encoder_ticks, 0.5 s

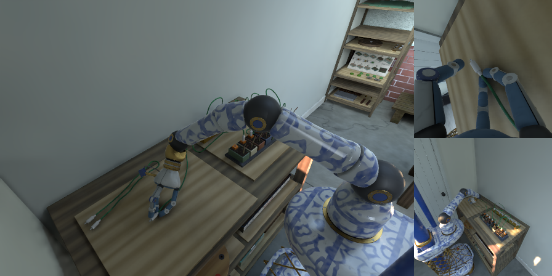R joints -23 59 -4 71 58 66 57, 535 379 871, -27 69 -68, 25 -63 -74, 27, tips 0 -47 146, 8 4 147, -8 5 147. Torso joints 519. Base. Camera 101 562 1537, 56 -55 -63, -72 -69 -3
1786,2723,2005,2850,2706,2802,2696,27,0,-47,146,8,4,147,-8,5,147,519,0,0,2048

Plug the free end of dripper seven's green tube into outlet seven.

1790,2687,2013,2929,2751,2735,2692,26,0,-47,146,7,4,146,-7,4,147,519,0,0,2048
